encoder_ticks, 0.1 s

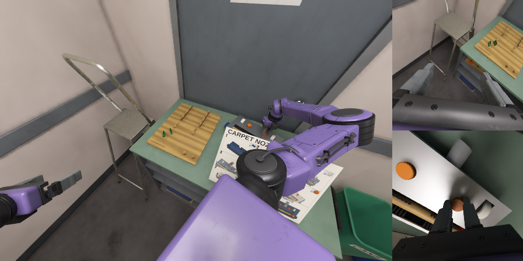R joints 70 120 73 79 90 70 -22, 127 -748 75, 0 0 -100, -72 -69 0, 25. L joints 144 54 44 129 75 36 30, 503 100 327, 57 -48 -67, -65 -76 0, 94. Torso joints 835. Base. Head -49 49. Camera 102 -58 709, 43 -49 -75, -75 -66 0
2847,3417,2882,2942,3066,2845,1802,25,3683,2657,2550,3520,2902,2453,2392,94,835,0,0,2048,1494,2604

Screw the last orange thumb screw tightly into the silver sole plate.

2860,3420,2878,2943,3053,2853,2172,0,3684,2657,2550,3520,2903,2453,2391,94,835,0,0,2048,1494,2604
